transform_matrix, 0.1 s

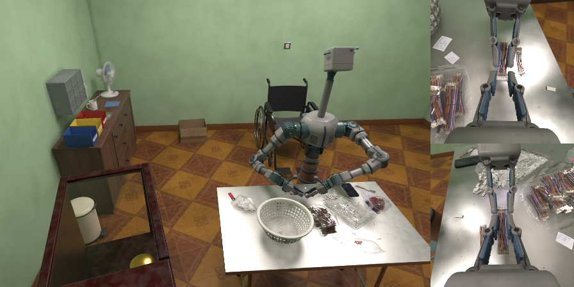R 407 -198 13, 16 85 -51, 98 -19 -1, 15. L 416 -157 10, -14 -74 -66, -98 18 1, 21. Base. Camera 1941 -831 1343, -86 2 -52, 3 100 0
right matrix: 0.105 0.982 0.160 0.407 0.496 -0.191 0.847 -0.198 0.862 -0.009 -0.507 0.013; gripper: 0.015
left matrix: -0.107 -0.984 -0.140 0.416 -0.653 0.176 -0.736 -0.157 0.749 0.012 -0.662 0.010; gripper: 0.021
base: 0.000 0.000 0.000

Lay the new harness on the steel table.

right matrix: 0.098 0.982 0.160 0.407 0.481 -0.187 0.857 -0.190 0.871 -0.007 -0.491 0.014; gripper: 0.000
left matrix: -0.107 -0.984 -0.142 0.415 -0.642 0.177 -0.746 -0.152 0.759 0.011 -0.651 0.012; gripper: 0.000
